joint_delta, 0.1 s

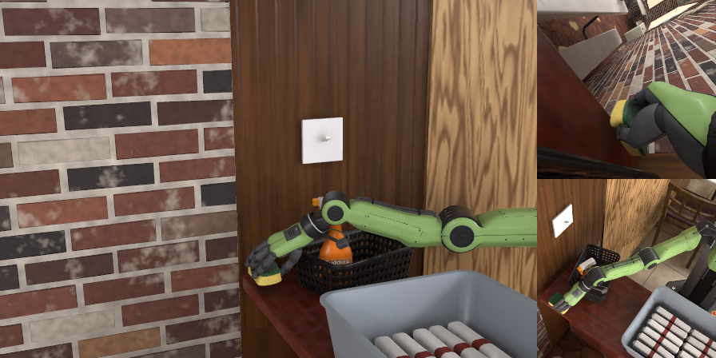R joints 79 27 25 -57 -33, 740 -532 54, 6 -48 -87, 100 -1 7, 47, tips 21 44 121, 22 108 123, 3 105 126, -13 117 118. Torso joints 591. Camera 1219 773 600, -32 -92 -22, -94 34 -2

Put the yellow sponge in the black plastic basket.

R486499606444530484t500506497i500500501m500495500r500500500
